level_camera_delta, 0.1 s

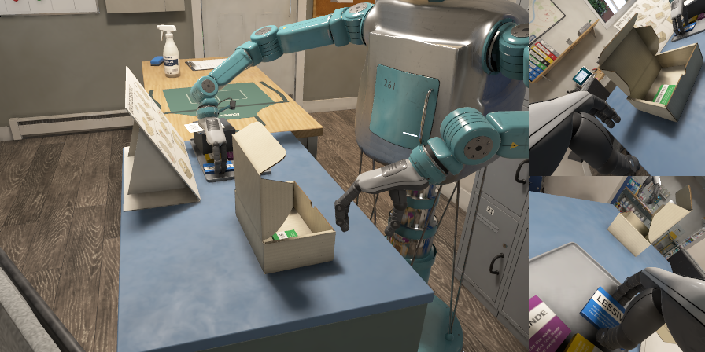R -135 562 1190, 0 100 0, 26 0 -96, 50, tips 15 14 124, 21 78 125, 4 79 125. L 179 428 659, -13 99 2, 98 14 -13, 61, tips 15 -9 124, 21 -85 125, 4 -85 125. Base. Camera 1430, 0 45 89, 100 0 0

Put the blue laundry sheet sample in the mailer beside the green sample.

R501497501500500500485t501519497i500487498m500493499 L500500500500500500501t500500500i500500500m500500500 B500500500
